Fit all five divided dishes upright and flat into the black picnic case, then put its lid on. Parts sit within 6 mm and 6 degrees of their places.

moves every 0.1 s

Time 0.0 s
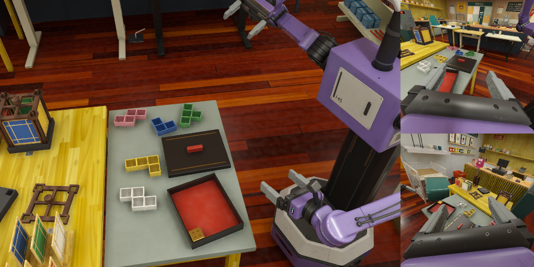C546 R528656519433524430427465558094e578698620 L553714410448519583585512551094e657674386

hold
B504500499
B514500498
B528500497
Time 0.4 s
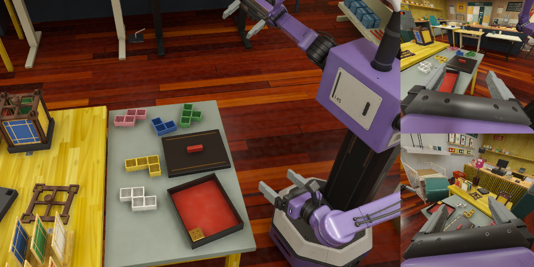C546 R527655519433523430427465559094e577698619 L552714409448519583585513551094e655674385

B541500495
B551500493
B557499492
B561499491
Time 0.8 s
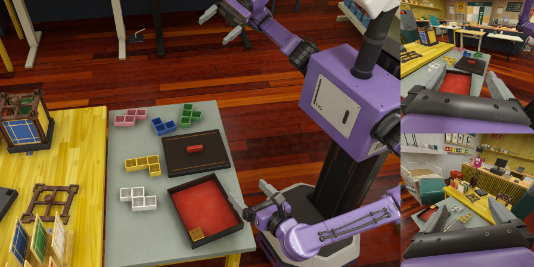C546 R507656511431524431428465560094e560698610 L531714401449519584586512549094e634674376

B561499492
B558500494
B550500495
B541500495
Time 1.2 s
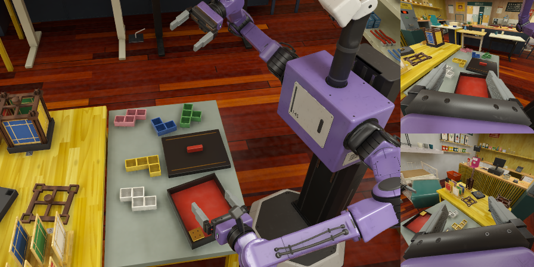C546 R485656502430524432429465561094e540698601 L506715392451519585587512547094e610674365

B528500495
B515500498
hold
hold
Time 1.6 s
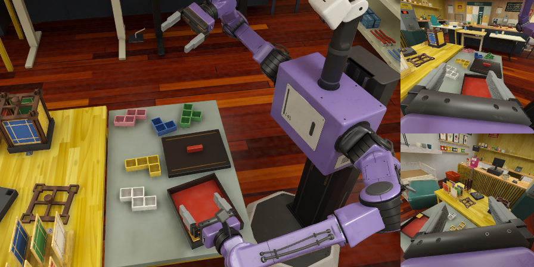C546 R478656500430524433430465562094e534698598 L498714390452519586588512547094e601674361

hold
hold
hold
hold
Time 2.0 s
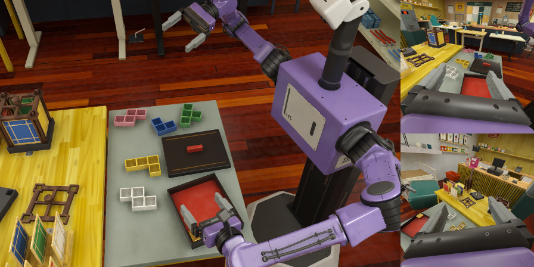C546 R478656500430524433430465562094e534698598 L498714390452519586588512547094e602674361

hold
L502499500
R498500501500501499500 L505498499
R494502503500503497460 L511497497
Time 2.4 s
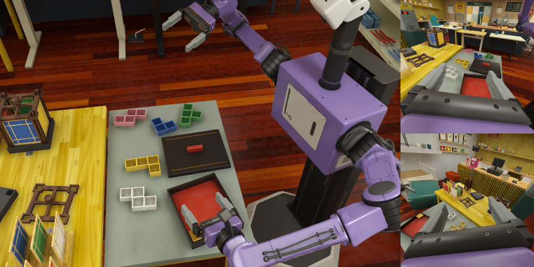C546 R478656500429524433430466562094e534698598 L499714390452519585588512547094e602674361

R488508507501506494460 L524493492
R482516511501509490460 L539490488
R475530516501513486461 L554490484
R469544519501516483500 L564492482
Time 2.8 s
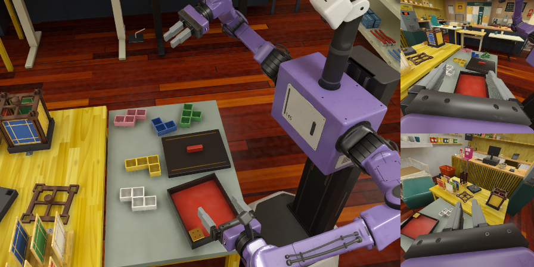C546 R472662504426533442433473570022e533697598 L513711385451519585587512547094e614673359

R465557522502518481500 L564496482
R464566523502518479500 L557498484
R464571523502519479500 L542500489
R464573523502519479500 L527501493
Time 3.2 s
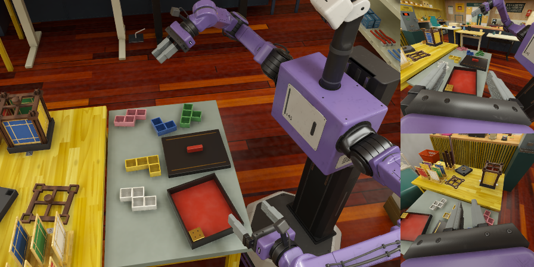C546 R461681511425550456443485581022e534700598 L529710380451519585587512548094e633677357

R464573523502519479500 L514501497
R464573524503519479500
R465573524503519479500
R466573523503519480500
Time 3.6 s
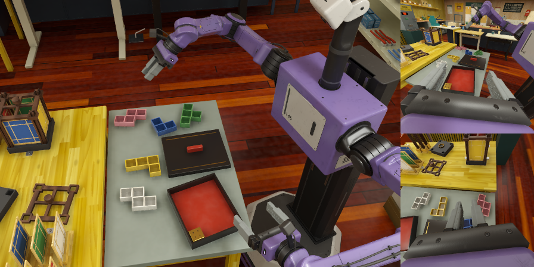C546 R447709520434571476462496592022e531700597 L533710380452519585588512547094e637678358

R467573523502519480500
R467572523502519480500
R467572522502518480500
R468571522502518480500
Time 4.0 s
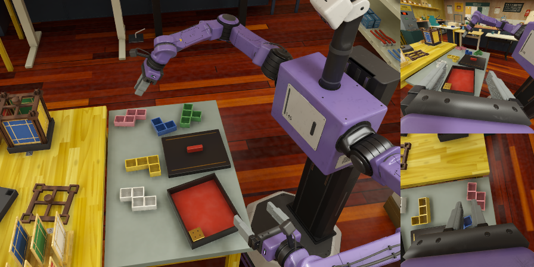C546 R436734527449585490482500598022e525699592 L533710380452519585588512547094e637678357

R470567520502517481500e472501475
R474562517502516483500
R480551513501512487500
R486540509501508492500
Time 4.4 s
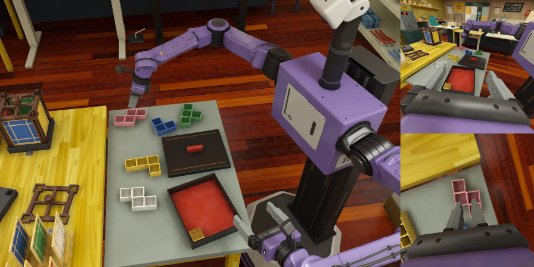C546 R428752532464593499498500600022e516699583 L533710380452519585588512547094e637678357

R493526505500504496500
R497516502500502498500
R499509500
hold
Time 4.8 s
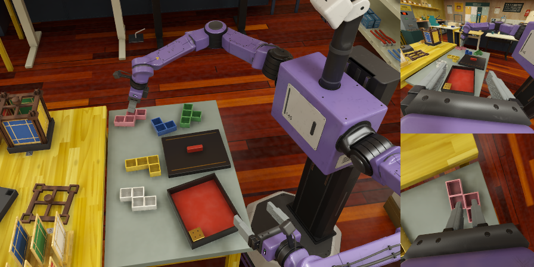C546 R426760534468595501502500600022e513700581 L533710380452519585588512547094e637678357

hold
hold
R500500500
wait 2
R497502497
R495505494500499500500
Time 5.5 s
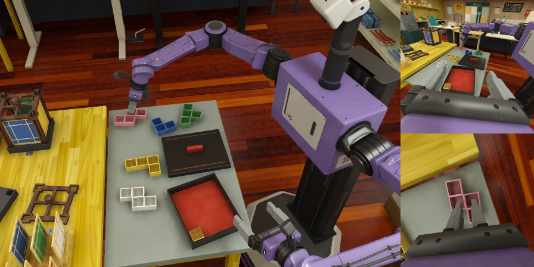C546 R426760534468595501502500600022e513700580 L533710380452519586588512547094e637678357

R495510494
R496514496
R497518498
R498520499
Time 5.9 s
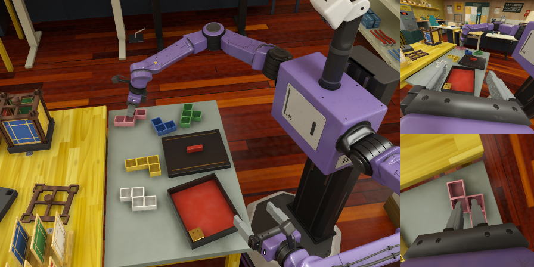C546 R424764532468595500501500600022e511701578 L533710380452519585588512547094e637678357

R499517500
R499513500
hold
R500503500
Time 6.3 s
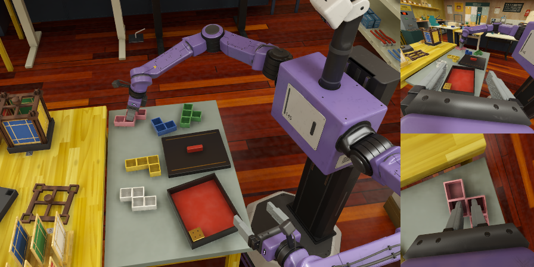C546 R424769532468595500501500600022e511703577 L533710380452519585588512547094e637678357

hold
R500500500500500500478
R500500500
hold
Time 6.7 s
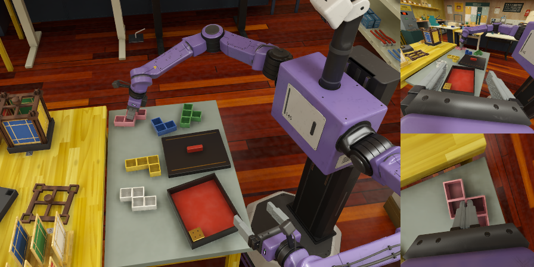C546 R424769532468595500501500600004e511703577 L533710380452519586588512547094e637678357

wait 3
R500494500
R500486500
R501471499
R502461497
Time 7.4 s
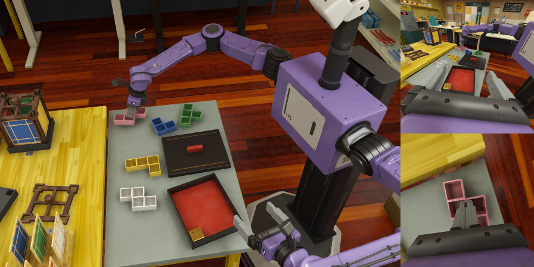C546 R424766532468595500501500600004e511702578 L533710380452519586588512547094e637678357

R508461491500499501500
R514470482500498500500
R524482469500496500500
R533491457500494500500
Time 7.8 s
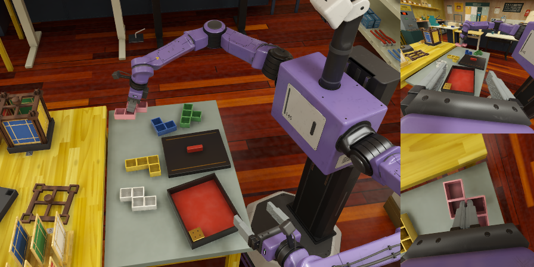C546 R428755527467594500499500600004e512698579 L533710380452519586588512547094e637678357

R541497448500493500500
R545499442500492500500
R547500440500492500500e491499487
R548500439500492500500
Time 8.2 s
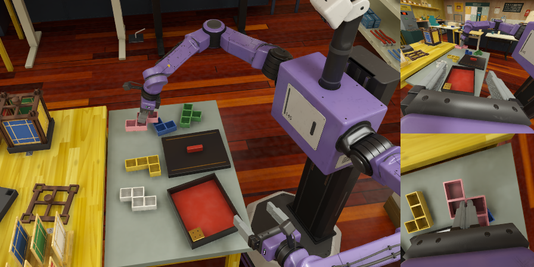C546 R440754511467594498492500600004e511697577 L533710380452519586588512547094e637678357

R548500439500492500500
R549499438500492499500
R549499438500492499500
R549499438499492500500
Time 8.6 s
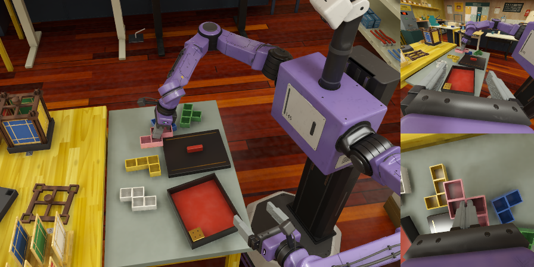C546 R458755487468595495482499598004e506696569 L533710380452519586588512547094e637678357

R548499439499492500500
R548499439499492500500
R548499439500492500500e485499452
R548500439500492500500e487500448
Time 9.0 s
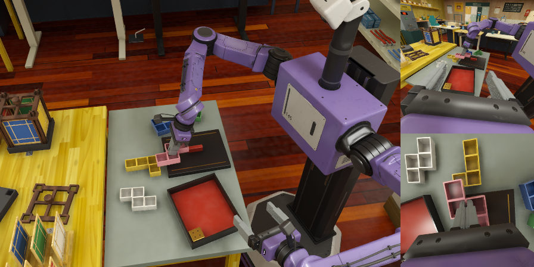C546 R474754467468594491473500596004e501694555 L533710380452519585588512547094e637678357

R548500439500492500500e490500445
R547500440499492500500e494498444
R545501444499493500500
R540502450499494500500
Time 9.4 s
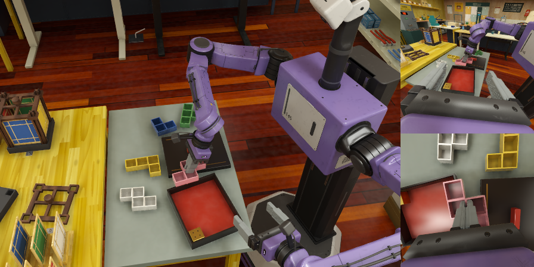C546 R490755447469594489464500593004e498693536 L533711380452519586588512547094e637678357

R531504462500495500500
R521506473
R512506486500498499500
R505506494
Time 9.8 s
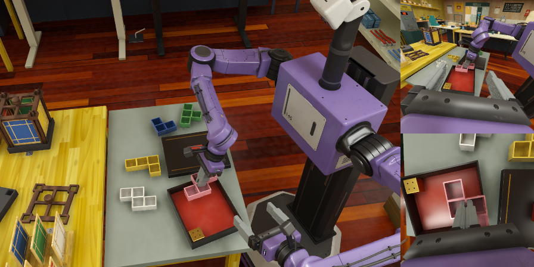C546 R499757436470594488460499592004e499694524 L533711379452519586588512547094e637678357

hold
R500503500
hold
hold
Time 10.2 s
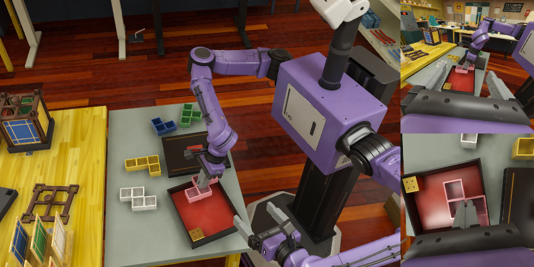C546 R499758435470595487460500592004e499695524 L533710380452519586588512547094e637678357

hold
hold
R501500501500499501500
R502502502
R502503502
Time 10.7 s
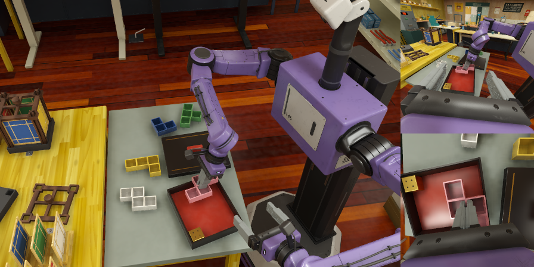C546 R499758435470594487459500591004e499695524 L533710380452519586588512547094e637678357

R501505502
R500509501
R500514501
R500517500
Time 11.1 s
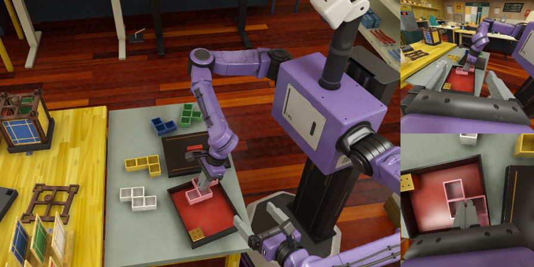C546 R500762436470594487459499591004e498696524 L533710380452519586588512547094e637678357

R500518500
R500515500
R500511500499500500500
hold
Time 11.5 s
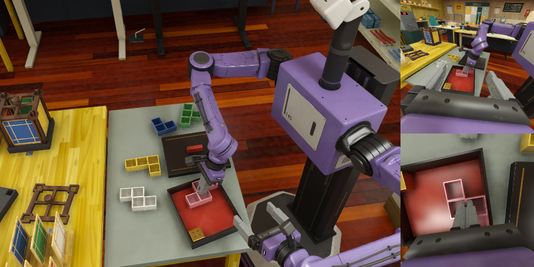C546 R499767436470594487459500591004e498699523 L533710380452519586588512547094e637678357

hold
hold
R501501500500500500518
hold
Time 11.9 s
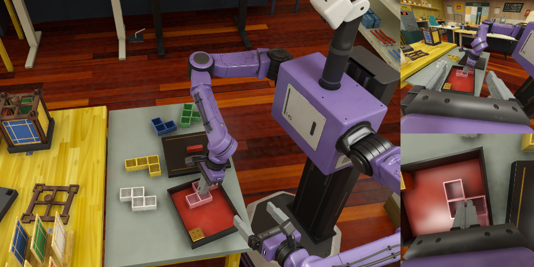C546 R500767436470595487459500591004e498699524 L533710380452519586588512547094e637678357

hold
hold
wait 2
R500495501
R499489501
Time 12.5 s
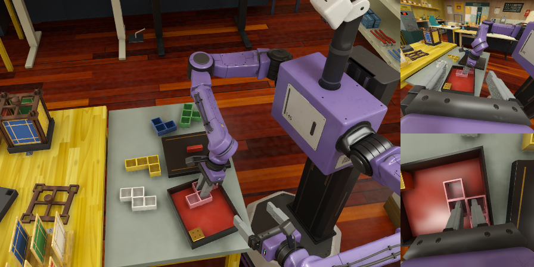C546 R500767436470594487459500591022e498699524 L533710380452519586588512547094e637678357

R499480500
R497473500
R489474499500502500500
R478479498500504500500
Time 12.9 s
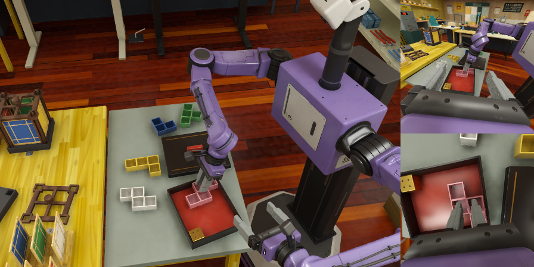C546 R499760436470594486460500591022e498695525 L533710380452519586588512547094e637678357

R462488496500506500500
R448494494500509501500
R437498493500511501500
R430500493500512501500
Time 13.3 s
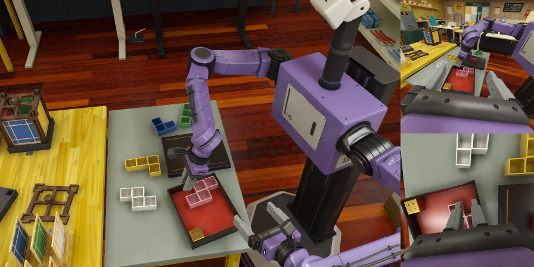C546 R486757434469594489466500594022e499695523 L533710380452519585588512547094e637678357

R427500493500512501500
R426500493499512501500
R431501493499512501500
R439504494499511501500
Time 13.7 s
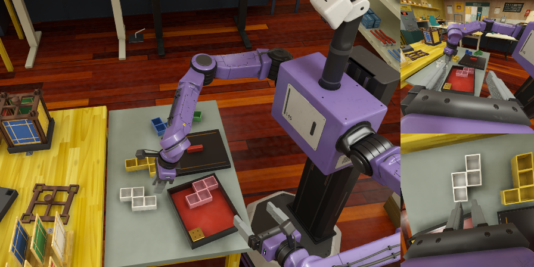C546 R462757432468594493480500598022e500697515 L533710380452519585588512547094e637678357

R453507495500508502500
R467509497500505502500
R481509498
R491508499
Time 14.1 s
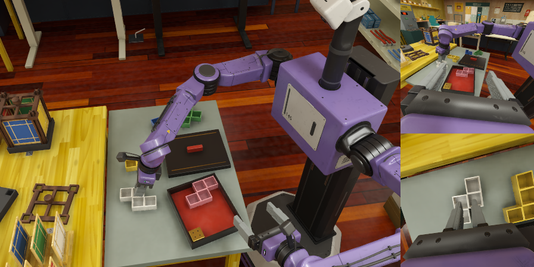C546 R446759430466594496489500599022e503701506 L533710380452519585588512547094e637678357

R497507500
R499505500
hold
R500501500500501500500
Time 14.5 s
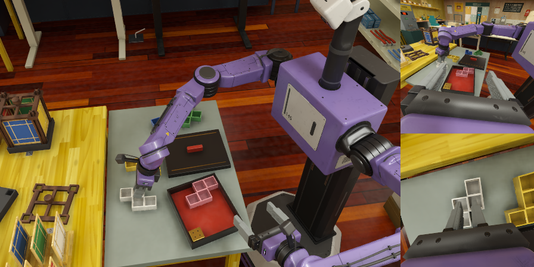C546 R445761430466594496489500599022e503702506 L533710380452519586588512547094e637678357

hold
hold
hold
R500505500
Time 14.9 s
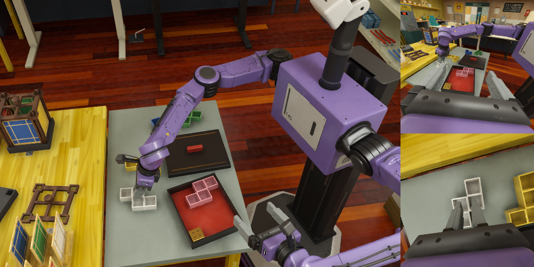C546 R445761430466594497490500600022e503702506 L533710380452519586588512547094e637678357

R500511500
R499517500
R499521500
R499518500
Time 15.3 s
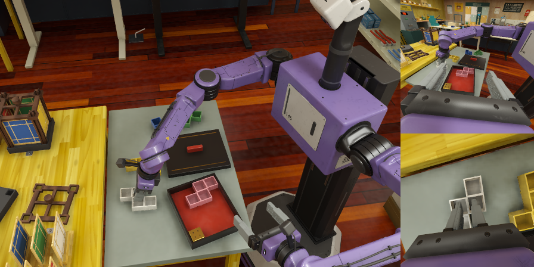C546 R445767430466594497490500600022e504704505 L533710380452519585588512547094e637678357

R499513500
hold
hold
hold
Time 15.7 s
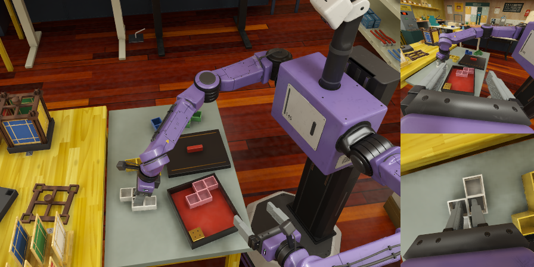C546 R445769430466594497490500600022e504706505 L533710380452519586588512547094e637678357

R500500500500500500478
hold
hold
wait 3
R500494500
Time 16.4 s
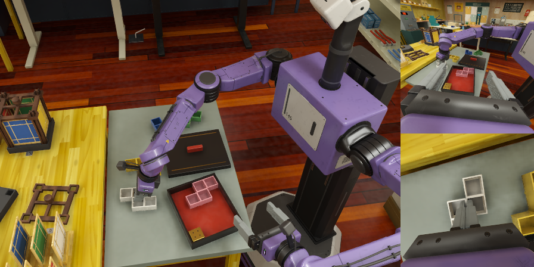C546 R445770430466594497490500600004e504706504 L533710380452519586588512547094e637678357

R500486501
R500471501
R503461500500499500500
R509460499500494500500
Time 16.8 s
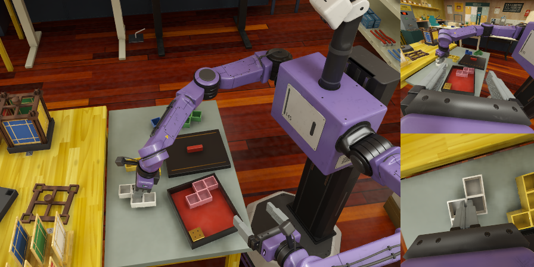C546 R445764430466594497490500600004e503702505 L533711380452519586588512547094e637678357

R516469498500487500500
R526482497500478500500
R536491495500470500500
R545497494500463500500
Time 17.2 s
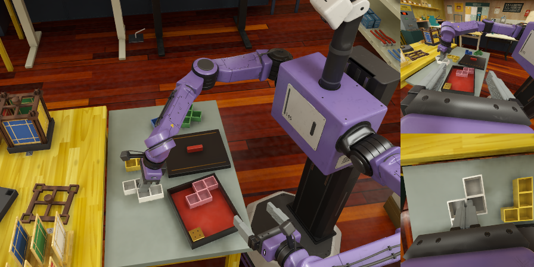C546 R452755429467594490469500595004e501697513 L533711380452519586588512547094e637678357

R550498494500459500500
R553499494500456500500e493504529
R555499494500456499500
R555500494500455499500
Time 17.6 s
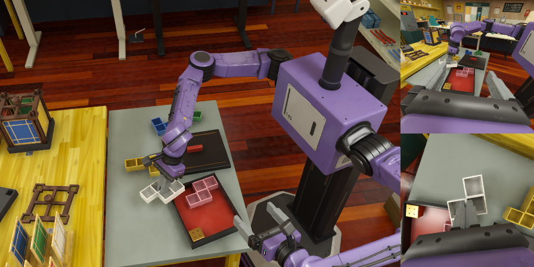C546 R469755427476594475428499569004e498698523 L533710380452519586588512547094e637678357

R555499494500456499500
R556500495500455500500
R556499495500455500500
R556500496500455500500
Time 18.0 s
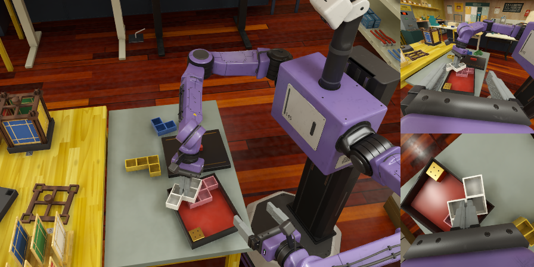C546 R486754425489594468405499531004e498698527 L533710380452519586588512547094e637678357

R555500496500456499500
R551501497500459499500
R546503497500464499500
R535504498500472500500
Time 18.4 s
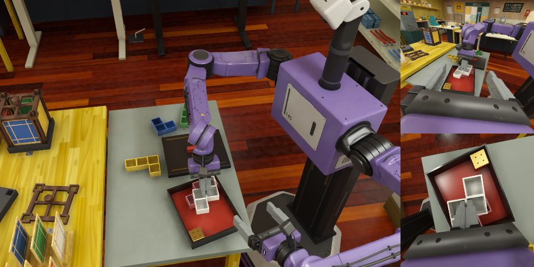C546 R503755424506594467402500481004e498699526 L533710380452519586588512547094e637678357

R525506499500480500500
R514506500500489500500
R507506500
R502504500
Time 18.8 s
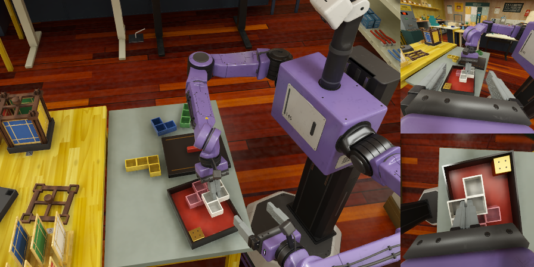C546 R512757423513594469409500460004e498700524 L533710380452519586588512547094e637678357

R500503500
hold
hold
hold
R500502500
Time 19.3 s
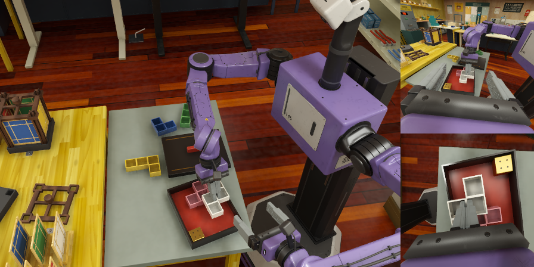C546 R512758423513594469409500460004e498700524 L533710380452519586588512547094e637678357

R501506500
R501511501
R500515501
R500517501
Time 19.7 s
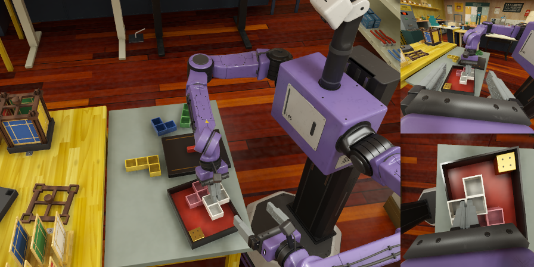C546 R512762423514594469409500460004e498702524 L533710380452519586588512547094e637678357

R500517500
R500515500
R500511500
hold
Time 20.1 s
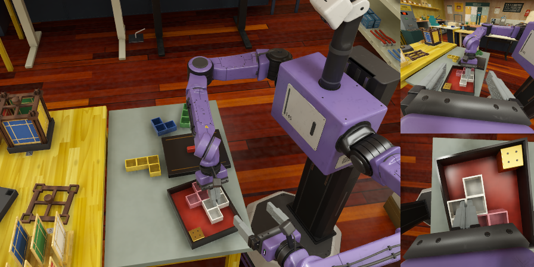C546 R512767423513594469409500460004e498705524 L533710380452519586588512547094e637678357

hold
hold
R500501500500500500518
hold
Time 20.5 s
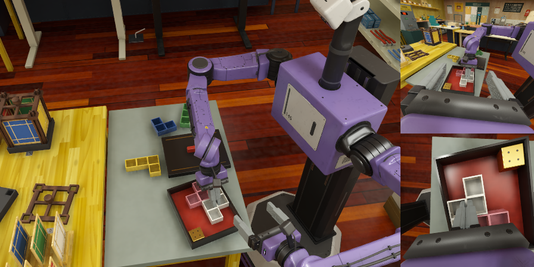C546 R512767423514594468408500460006e498705524 L533710380452519586588512547094e637678357

hold
hold
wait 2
R500495501
R500489501
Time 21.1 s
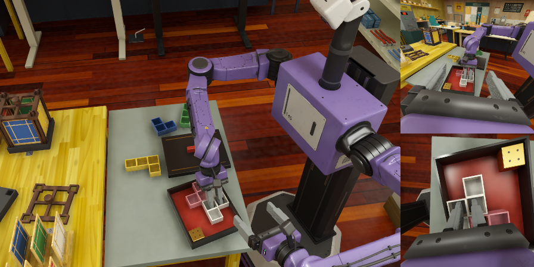C546 R512767423514594469408500460022e498705524 L533710380452519586588512547094e637678357

R500480501
R500473503
R498474512502501501500
R495479523504503501500
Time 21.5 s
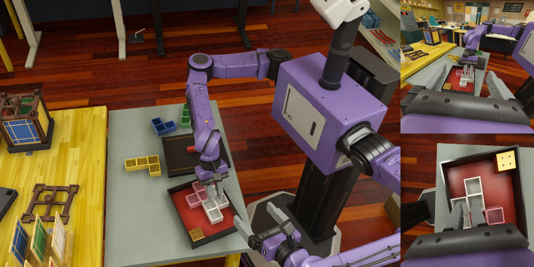C546 R511760425513594469408499460022e498701525 L533710380452519586588512547094e637678357

R491488540507505502500
R487495555509507503500
R485499568511509504500e501490549
R484501575512510504500e505488553
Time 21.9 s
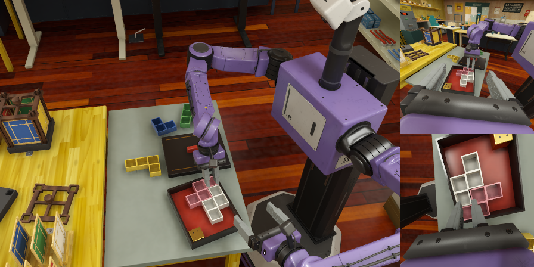C546 R508757440508597476406500467022e498696537 L533710380452519586588512547094e637678357

R484501579513511504500e508490554
R483501580514511503500
R483500581515510503500
R484501581515510502500
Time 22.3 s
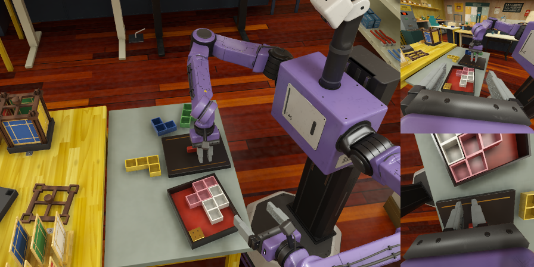C546 R503757464502599488403500477022e501693556 L533710380452519586588512547094e636678357

R484501581515510502500
R484500581514511502500
R484500582515511501500
R485500581515511501500
